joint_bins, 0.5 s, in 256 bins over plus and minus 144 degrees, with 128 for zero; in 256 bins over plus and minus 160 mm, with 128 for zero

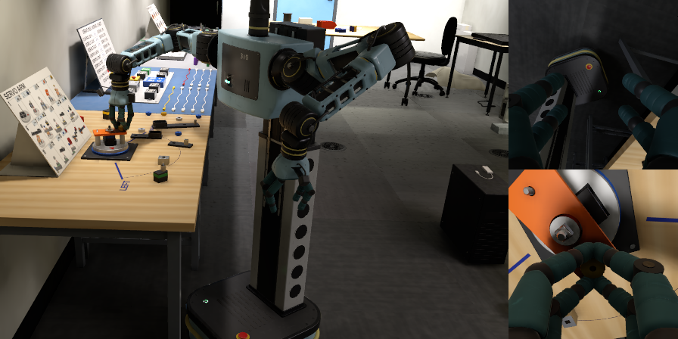R joints 92 102 -106 125 -98 79 -15, 323 -416 98, 0 0 -100, -79 -62 0, 0, tips 19 -4 130, 19 5 131, -19 5 131, -19 -4 131. L joints 30 121 -55 123 115 -62 162, 280 437 136, -6 -17 -98, 94 -34 0, 54, tips 19 35 131, 19 -35 131, -19 -35 131, -19 35 131. Torso joints 702. Base. Camera 1052 1287 674, -58 -73 -37, -80 60 6

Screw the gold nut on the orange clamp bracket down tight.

130 128 127 128 128 128 182 1 128 128 128 128 128 128 128 128 128 128 128 128 128 128 128 128 128 128 128 124 128 128 128 128 128 128 128 128 128 128 128 128 127 128 128 128
